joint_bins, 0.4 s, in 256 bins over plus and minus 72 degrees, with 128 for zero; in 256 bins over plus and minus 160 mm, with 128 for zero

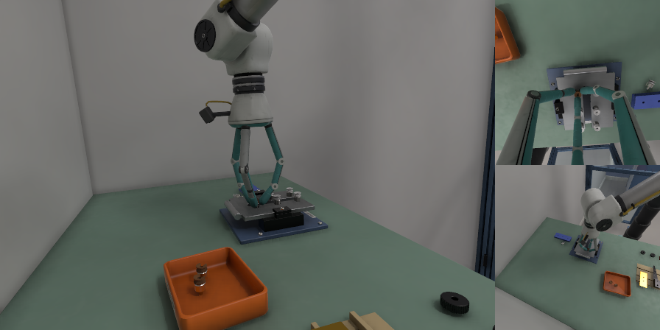R joints 88 -20 118 80 -93 -62 69, 518 -387 934, -1 0 -100, -63 -78 0, 12, tips 0 -12 199, 12 6 199, -10 6 200. Torso joints 537. Base. Camera 723 139 1111, -34 -92 -19, -93 35 -6

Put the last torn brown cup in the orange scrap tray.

128 129 128 128 128 128 127 0 128 133 126 118 121 124 135 123 124 128 128 128 128
